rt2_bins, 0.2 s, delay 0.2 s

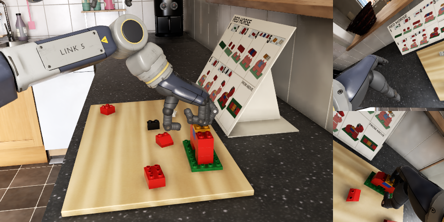R 553 -376 975, 4 -1 -100, 95 -30 4, 22, tips 16 21 106, 17 71 105, 6 44 74, -10 40 66, -22 39 59. L 533 149 1219, 0 0 -100, -100 0 0, 96, tips 15 12 123, 21 -106 124, 4 -106 125, -13 -107 122, -28 -104 102. Base. Camera 286 -906 1253, 35 86 -36, 92 -39 -3

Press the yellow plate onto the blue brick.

0 128 128 132 128 128 128 190 128 128 128 128 128 129 128 128 128 128 128 128 128 128 128 128 128 128 128 128 128 0 128 128 128 128 128 128 128 128 128 128 128 128 128 128 128 128 128 128
